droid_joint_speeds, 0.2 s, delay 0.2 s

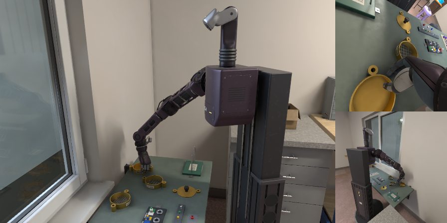R joints 38 49 -82 41 109 -55 -138, 368 -416 38, 17 -31 -94, -40 85 -35, 19, tips 13 23 105, 18 55 105, 3 55 105, -10 56 102, -23 58 92. Torso joints 789. Base. Camera 434 909 776, -15 -95 -28, -99 16 -2

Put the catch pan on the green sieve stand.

[-0.01, -0.06, 0.02, -0.12, 0.02, -0.02, -0.07, 0.76, 0.000, 0.000, 0.000, 0.000, 0.000, 0.000, 0.000, 0.000, 0.000, 0.000, 0.000, 0.000, 0.000, 0.000, 0.000, 0.000, 0.000, 0.000, 0.00]
